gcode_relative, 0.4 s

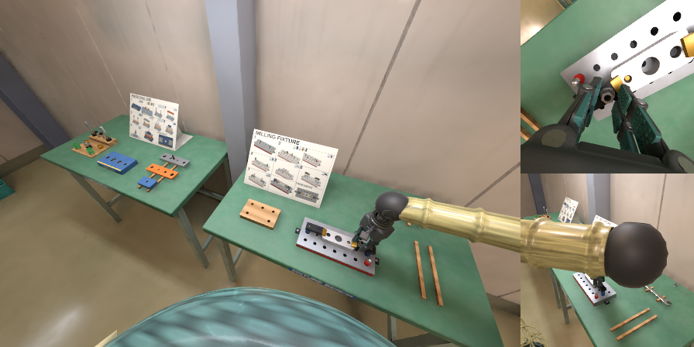R 553 -278 948, 0 0 -100, 85 53 0, 28. Base. Camera 130 19 1644, 69 17 -70, 24 -97 0

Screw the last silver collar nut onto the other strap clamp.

G91 G1 X18.2 Y-11.5 Z21.8 A0.0 B0.0 C6.2 S33.7
